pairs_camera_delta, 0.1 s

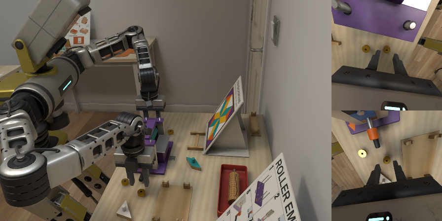R -81 218 853, 8 87 49, 98 2 -21, 36. L -51 53 1140, 9 87 49, -98 -2 21, 36. Base. Camera 1456, -8 -87 -49

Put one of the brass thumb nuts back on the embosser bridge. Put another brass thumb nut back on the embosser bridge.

R: position x=+2 y=+22 z=+13 rotation rx=+0.0 ry=+0.0 rz=+0.1 | L: position x=+2 y=+22 z=+13 rotation rx=-0.1 ry=+0.0 rz=-0.1
